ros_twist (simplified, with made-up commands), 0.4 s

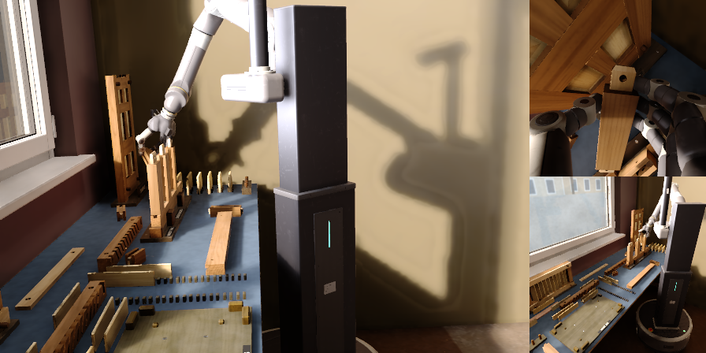R 722 209 195, 42 36 -83, 17 -93 -31, 39, tips 0 -30 175, 30 27 177, 0 32 178, -30 30 178. Base. Camera -1325 981 529, 82 -53 -21, -55 -83 -4

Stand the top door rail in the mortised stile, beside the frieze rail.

twist: {linear: {x: 0.000, y: -0.018, z: 0.072}, angular: {x: 0.16, y: -0.50, z: 0.44}}
gripper: {position: 0.024}
thumb: {thumb_x: 0.000, thumb_y: 0.000, thumb_z: 0.000}
index: {index_x: 0.000, index_y: 0.000, index_z: 0.000}
middle: {middle_x: 0.000, middle_y: 0.000, middle_z: 0.000}
ring: {ring_x: 0.000, ring_y: 0.000, ring_z: 0.000}
cmd_vel: {linear: {x: 0.000, y: 0.000}, angular: {z: 0.000}}
